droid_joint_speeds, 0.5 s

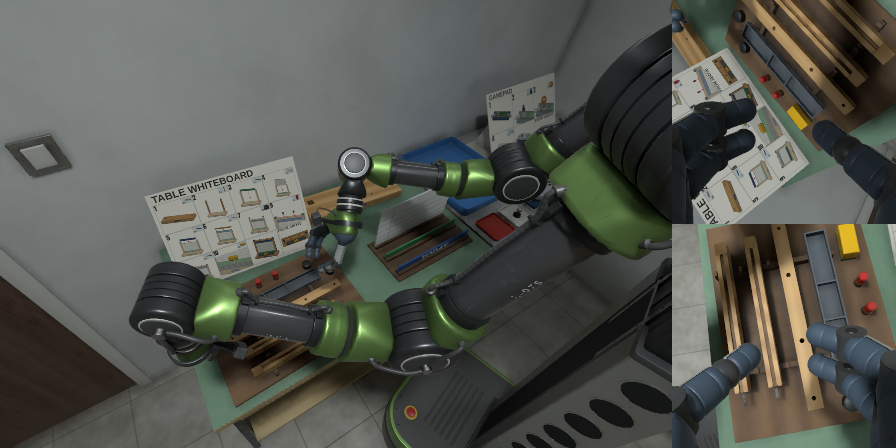R joints -38 26 68 51 -91 48, 490 257 228, 19 52 -83, 94 -35 0, 31, tips 0 -24 145, 12 23 147, -12 23 147. L joints 45 18 96 0 -107 -114, 474 498 283, 29 -54 -79, -22 76 -61, 37, tips 0 28 145, 12 -27 146, -12 -27 146. Torso joints 783. Base. Camera 131 582 874, 46 -50 -73, -73 -69 1

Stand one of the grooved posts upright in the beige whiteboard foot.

[0.00, 0.00, 0.00, 0.00, 0.00, 0.00, 0.76, 0.000, 0.000, 0.000, 0.000, 0.000, 0.000, 0.000, 0.000, 0.000, 0.00, 0.00, 0.01, 0.00, 0.00, 0.00, 0.70, 0.000, 0.000, 0.000, 0.000, 0.000, 0.000, 0.000, 0.000, 0.000, 0.000, 0.024, 0.017, 0.229]
